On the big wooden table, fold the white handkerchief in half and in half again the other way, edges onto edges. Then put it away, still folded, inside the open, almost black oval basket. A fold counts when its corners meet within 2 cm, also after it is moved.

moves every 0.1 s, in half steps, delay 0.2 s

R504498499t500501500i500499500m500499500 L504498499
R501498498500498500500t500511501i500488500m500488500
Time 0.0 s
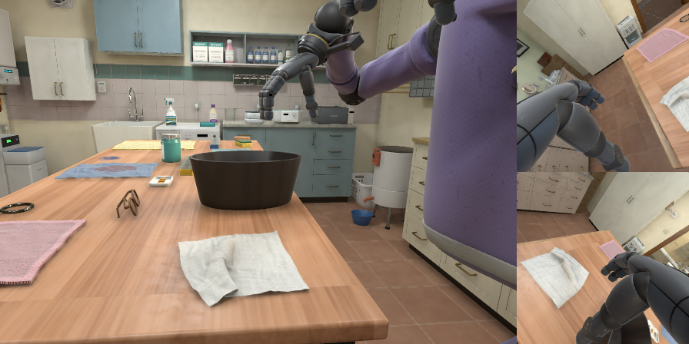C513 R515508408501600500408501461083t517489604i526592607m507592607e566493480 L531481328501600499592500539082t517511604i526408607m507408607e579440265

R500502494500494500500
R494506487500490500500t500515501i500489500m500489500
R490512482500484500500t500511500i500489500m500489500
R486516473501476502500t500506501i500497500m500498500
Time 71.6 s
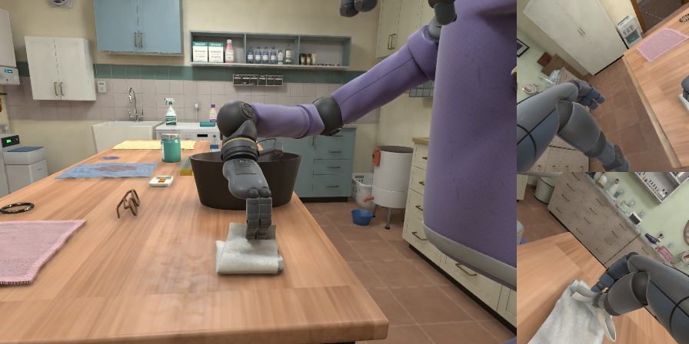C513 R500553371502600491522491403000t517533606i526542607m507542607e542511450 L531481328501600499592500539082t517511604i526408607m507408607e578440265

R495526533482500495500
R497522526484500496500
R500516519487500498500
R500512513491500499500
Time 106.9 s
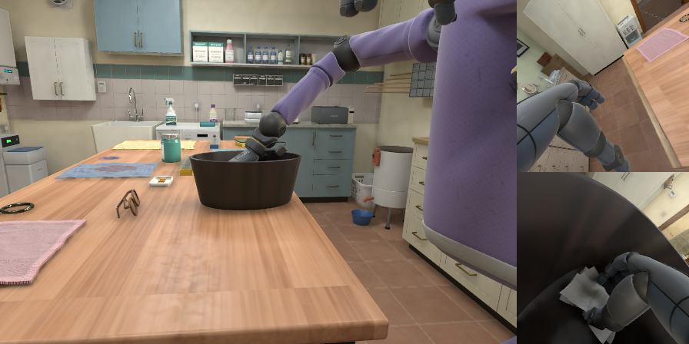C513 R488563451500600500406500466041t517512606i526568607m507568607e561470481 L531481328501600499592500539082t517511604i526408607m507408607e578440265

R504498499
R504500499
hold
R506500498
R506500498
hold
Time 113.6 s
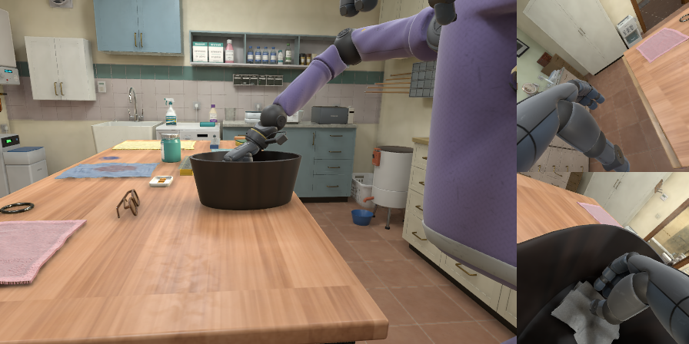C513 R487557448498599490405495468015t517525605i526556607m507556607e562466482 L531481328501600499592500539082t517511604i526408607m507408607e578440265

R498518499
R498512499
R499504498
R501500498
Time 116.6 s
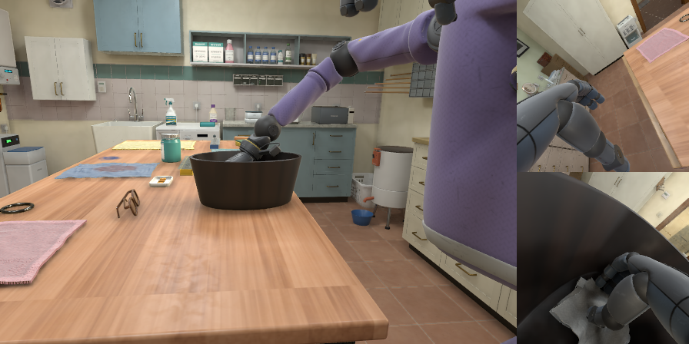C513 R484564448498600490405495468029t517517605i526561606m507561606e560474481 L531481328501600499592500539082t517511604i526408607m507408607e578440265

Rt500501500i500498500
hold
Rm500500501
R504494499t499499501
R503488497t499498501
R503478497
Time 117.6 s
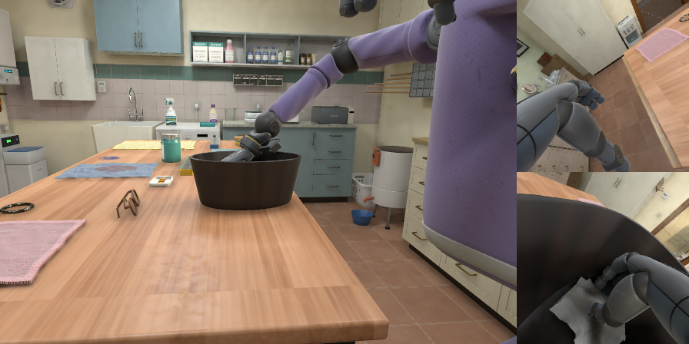C513 R484560448498599490405495468022t517520606i526558606m507558606e561471481 L531481328501600499592500539082t517511604i526408607m507408607e578440265

R528448502512492498500
R528456502510492497500
R521468502508494498500
R513480500
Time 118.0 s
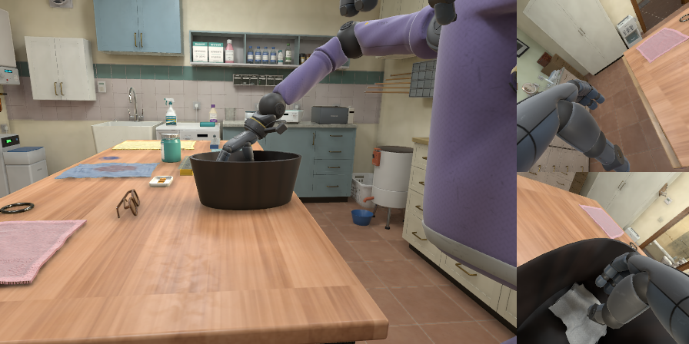C513 R488549449499600496407497464030t517518606i526563606m507563606e564460482 L531481328501600499592500539082t517511604i526408607m507408607e578440265

R508492498502498499500
hold
hold
R504488499t500497500i500502500m500502500
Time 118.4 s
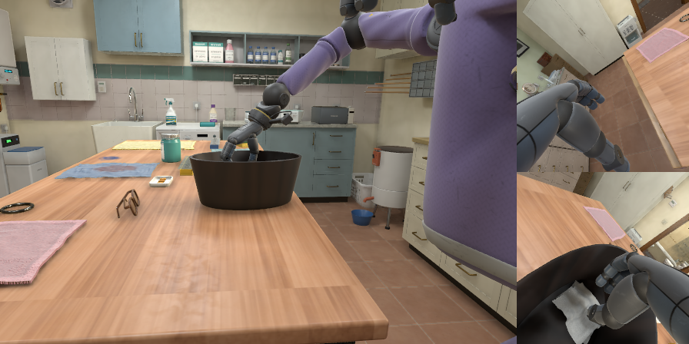C513 R490545449500600499408499461031t517517606i526564606m507564606e566455482 L531481328501600499592500539082t517511604i526408607m507408607e578440265

R504478499501500502500t500490500i500509500m500509500
R504462501499498504500
R506448500498498507500
R512432505496498507500
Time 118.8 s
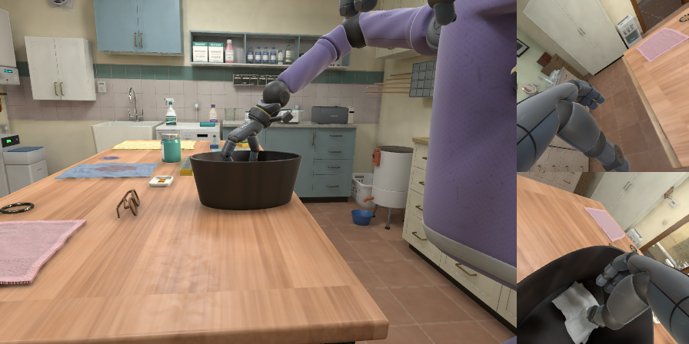C513 R490544450500600500408500460034t517516606i526565606m507565606e567454482 L531481328501600499592500539082t517511604i526408607m507408607e578440265

R517424507497496509500
R523434514495494512500
R526456517492494515500
R529468518491494517500
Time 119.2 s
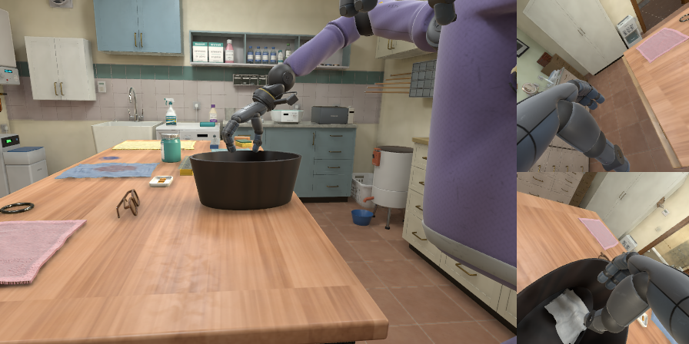C513 R491532450495600498409494459049t517508606i526572606m507572606e573446483 L531481328501600499592500539082t517511604i526408607m507408607e578440265

R530474522491494517500
R532480522491494517500
R534484521491494517500
R536488522493494517500
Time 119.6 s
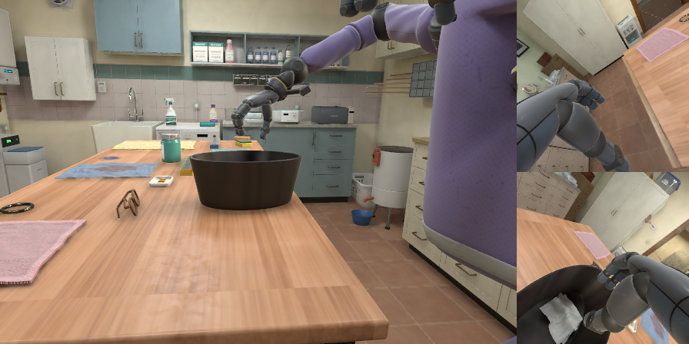C513 R496523454484598491412482456050t517508606i526573606m507573606e588450487 L531481328501600499592500539082t517511604i526408607m507408607e578440265

R539492526491494517500
R542496529489494520500
R540500528489494520500
R536502522491494517500e550566487
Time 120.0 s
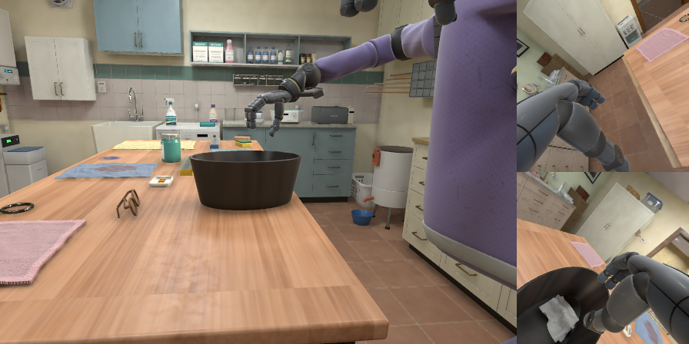C513 R504520459470594482419465453050t517508606i526573606m507573606e604464489 L531481328501600499592500539082t517511604i526408607m507408607e578440265

R528502517493494512500
R520500511496496507500
R511498503497498505500
hold
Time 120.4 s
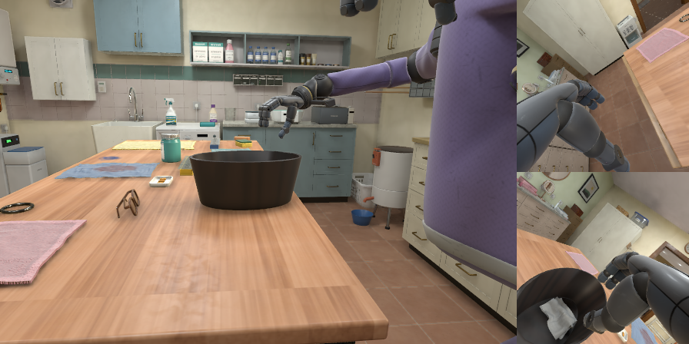C513 R510520464459588474426452453050t517508606i526573606m507573606e616478486 L531481328501600499592500539082t517511604i526408607m507408607e578440265

R502496499
hold
hold
hold
R501498498501502498500t500506500i500495500m500495500
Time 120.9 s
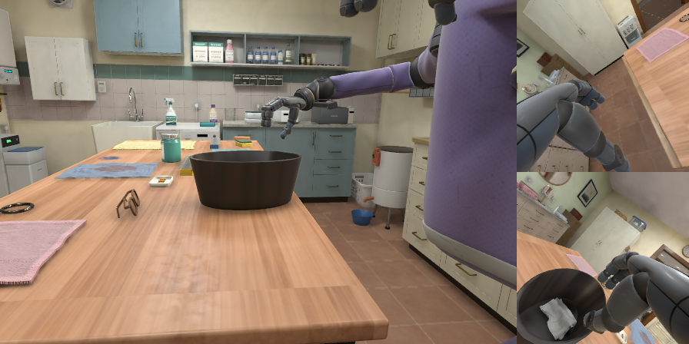C513 R511520465458586473428450453050t517508606i526573606m507573606e617481485 L531481328501600499592500539082t517511604i526408607m507408607e578440265

R500498494504504493500
R498498488507506488500i500495500m500495500
R497502482507508481500t500504500i500495500m500495500
R493504477509510476500t500504500i500495500m500495500
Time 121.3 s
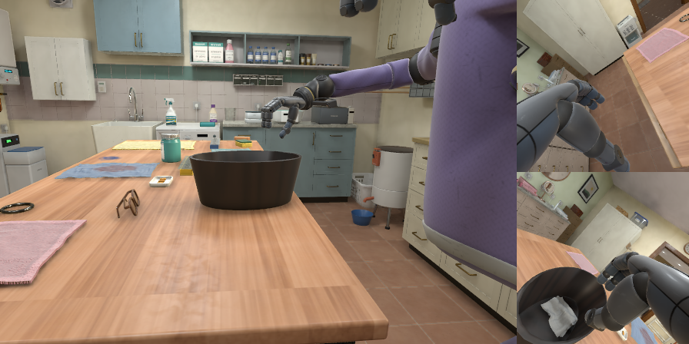C513 R511521465460588474426452453042t517511606i526569606m507569606e617478486 L531481328501600499592500539082t517511604i526408607m507408607e578440265

R492504473512512471500e442406507
R491504471511512474500m500499500e437410500
R492502473509510476500t501509499i500494499m500497500e433418493
R493504477509510476500t500502500i500498500m500499500e431424487
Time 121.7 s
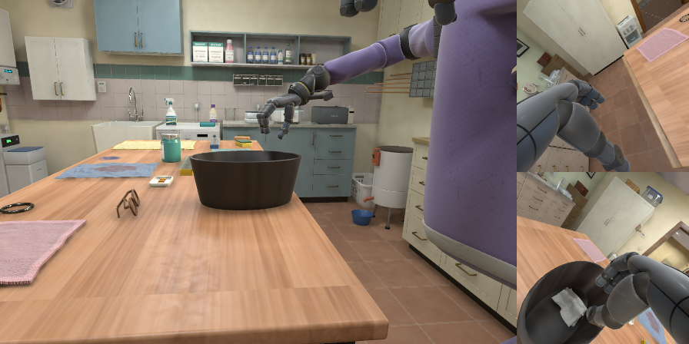C513 R510523460477596485414473457032t517516606i526563606m507563606e608461488 L531481328501600499592500539082t517511604i526408607m507408607e578440265

R494506475509510476500i500501500m500501500e428430482
R494508475509510474500t499497500e428440478
R494510475508512472500e425450475
R494516473510514470500t500499500e426468477
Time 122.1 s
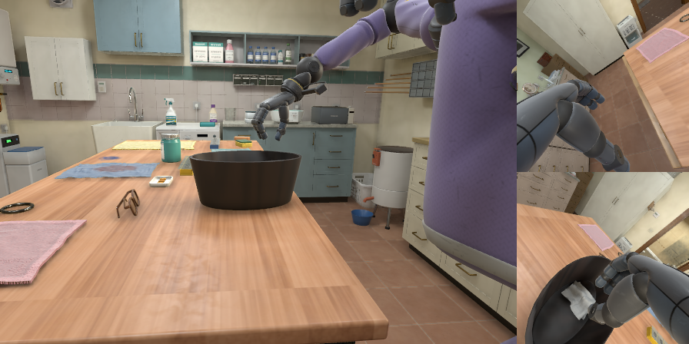C513 R508525455494600493408492462028t517519606i526562606m507562606e594444486 L531481328501600499592500539082t517511604i526408607m507408607e578440265

R494532473510512472500
R495552476510510472500
R497570482508508472500
R499582490507508475500
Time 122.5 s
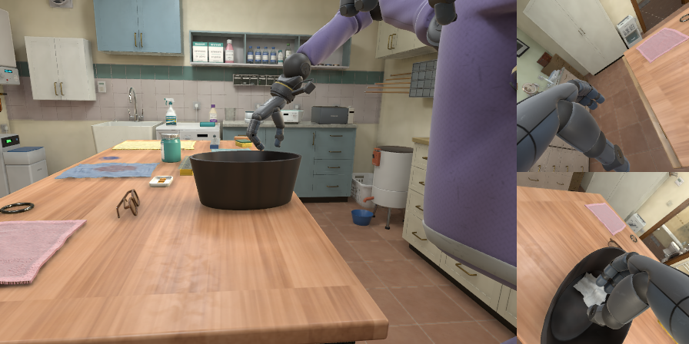C513 R507531450515599501406515470031t517517605i526563606m507563606e578437481 L531481328501600499592500539082t517511604i526408607m507408607e578440265

R501582496505506484500
R504572499502502493500
R504556499
R504540499
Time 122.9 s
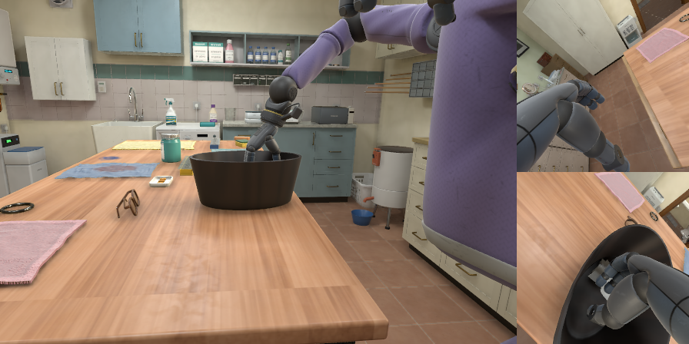C513 R507548448531595504408531476031t517517605i526563606m507563606e567451482 L531481328501600499592500539082t517511604i526408607m507408607e578440265

R504532499
R502528499
R502524499
R502518499
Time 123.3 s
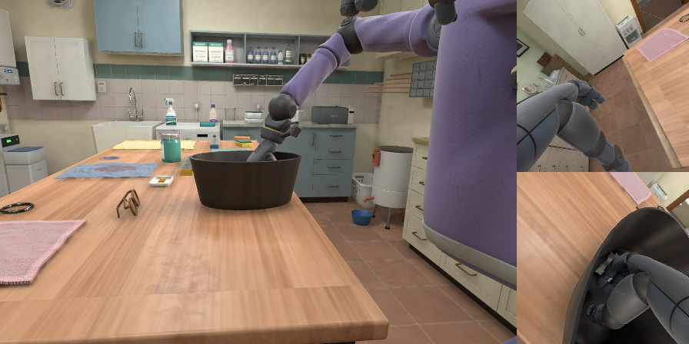C513 R507558448531595504408531476031t517517605i526563606m507563606e564459482 L531481328501600499592500539082t517511604i526408607m507408607e578440265

R504510499
R504502499
hold
hold
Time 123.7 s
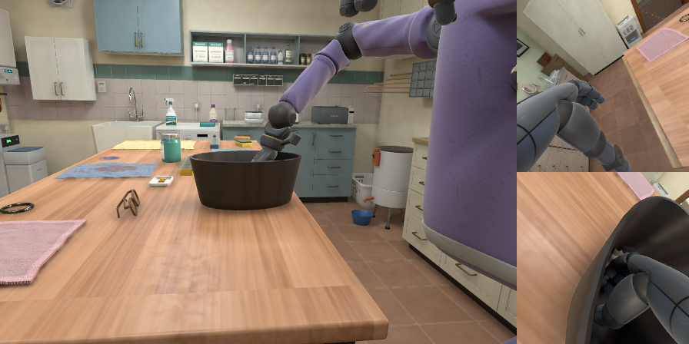C513 R507562448531595504408531476031t517517605i526563606m507563606e563462482 L531481328501600499592500539082t517511604i526408607m507408607e578440265

R499496498491502497500
R497494497482504495500
R493494498480504496500
R491496499482504495500
R489496497
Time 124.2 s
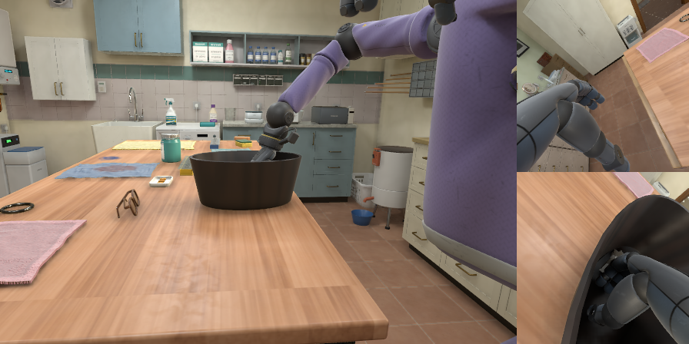C513 R506562448533594498408531475031t517517605i526563606m507563606e563463482 L531481328501600499592500539082t517511604i526408607m507408607e578440265

R486496496
R488496495
R491496499
R496496499
